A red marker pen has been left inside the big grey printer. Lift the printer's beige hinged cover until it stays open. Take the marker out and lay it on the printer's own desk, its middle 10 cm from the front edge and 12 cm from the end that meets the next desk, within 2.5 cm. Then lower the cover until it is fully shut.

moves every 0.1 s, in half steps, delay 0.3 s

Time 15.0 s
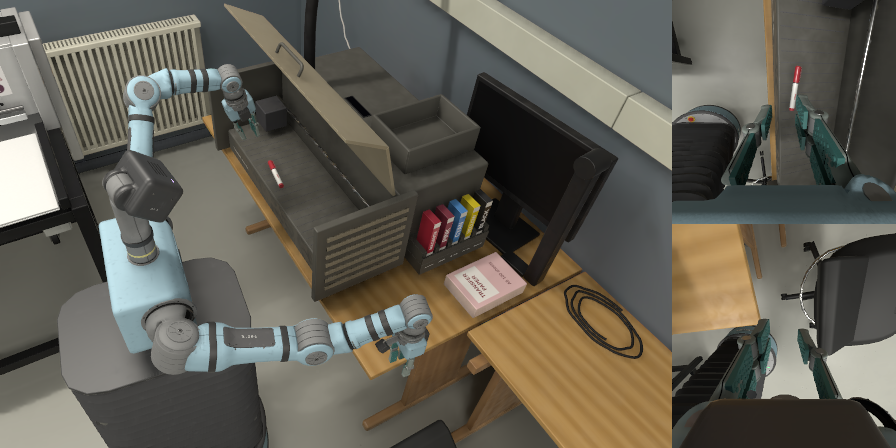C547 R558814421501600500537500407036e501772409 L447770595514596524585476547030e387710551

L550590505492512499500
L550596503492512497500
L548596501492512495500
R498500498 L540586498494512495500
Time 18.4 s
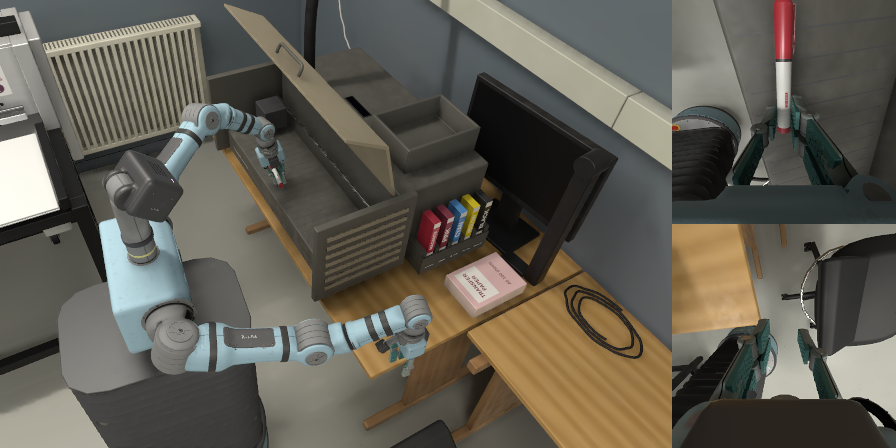C547 R558815421500600501537501407036e501772409 L468820598518598511591479535016e421732557

R509492531523496494500 L464440446477488493500
R506490535525496495500 L457448433469484491500
R502488536526496497500 L458456425465482490500
R500484536528498497500 L462462423465484490500
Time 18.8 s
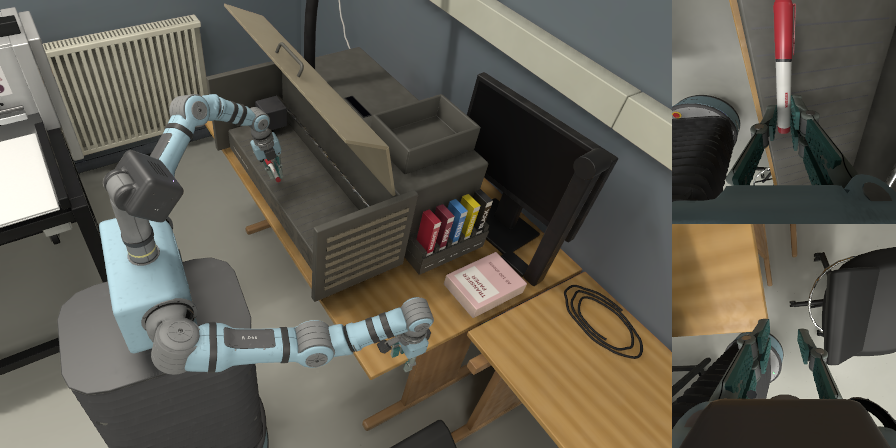C547 R560814425503599511539509409036e501772408 L465810593521598505589479541016e413725557

R498482536528498497500 L468466424465486490500
R492478533528496497500 L472468425463486490500
R488476533526496497500 L478468425463486490500
R484474535526496497500 L484470426463488490500
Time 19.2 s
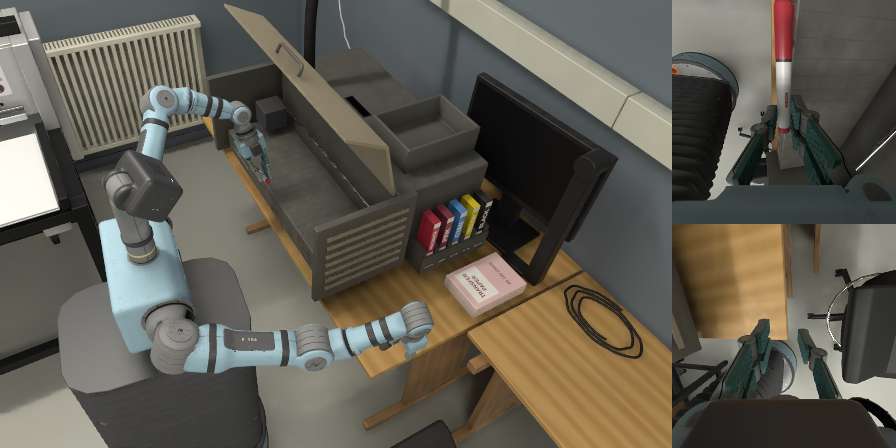C547 R561811432505596529542524412036e501773406 L457800578530595487581482555016e394722559

R482472532528494499500 L488472426463490490500
R478470532528492499500 L496470425461490492500
R473466529528492499500 L504470424461490492500
R469464529528492499500 L510470425460490494500e497644514
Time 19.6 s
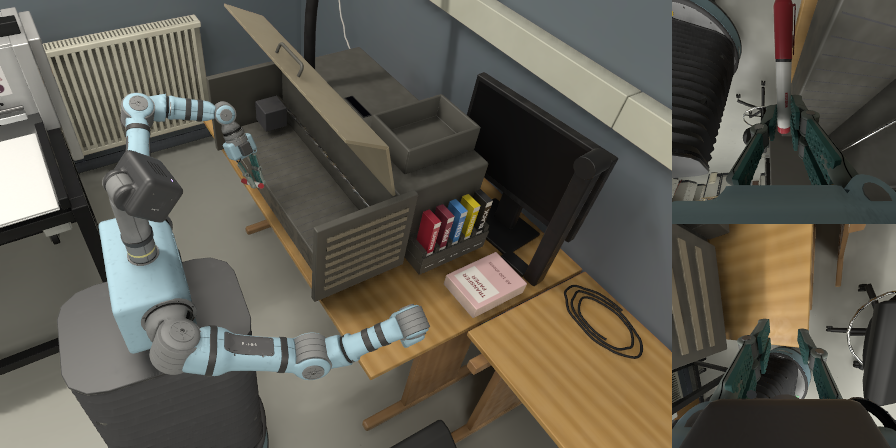C547 R558806439506589546545539419036e500778403 L453794564539586468574491566016e376732562

R465462526526492497500 L522468424460492496500e521656510
R461462526526492497500 L534466425460494498500e552638504
R457460526526490499500 L544462424460494500500
R455460523526488499500 L554458425460494502500
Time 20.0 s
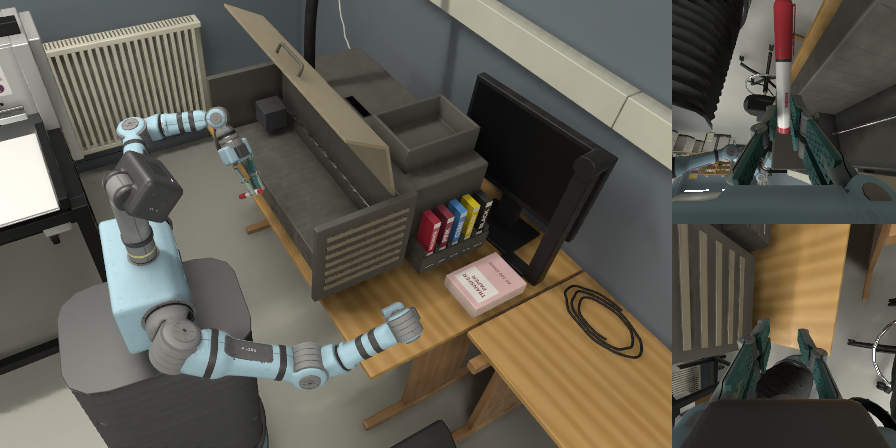C547 R553799445505578562549553431036e499783400 L455787549547573451568505573016e369754565

R451456521528488499500 L564450424459496504500
R449454521528490499500 L568446425461496506500
R447454522528490501500 L570444427465496506500
R447452522526490501500 L568444427467496509500
